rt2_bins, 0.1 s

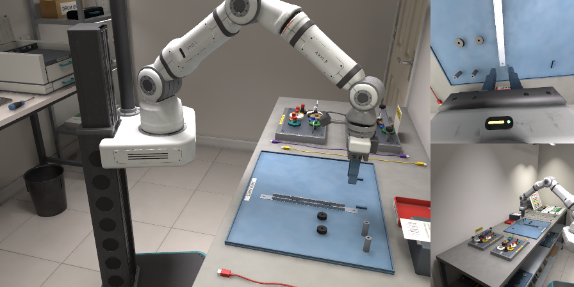R 577 -370 112, 0 1 -100, 33 94 1, 27. Base. Camera 174 -1234 615, 5 91 -42, 100 -5 0

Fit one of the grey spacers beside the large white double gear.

0 129 110 125 128 128 128 191 128 128 128
